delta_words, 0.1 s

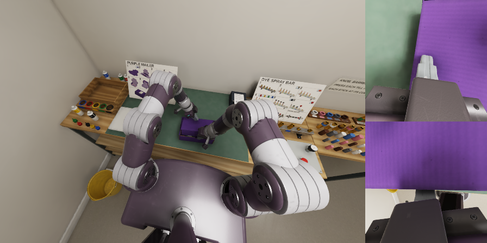R 109 734 339, -31 93 20, 93 34 -13, 0. L 94 724 475, 47 88 -8, -14 -2 -99, 0. Base. Camera 1683, 0 85 53, 100 0 0

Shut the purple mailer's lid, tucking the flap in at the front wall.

R right 14 up 16 near 13 tipnear 3 ccw 1 L down 9 near 3 tipaway 0 open 1 B500500500
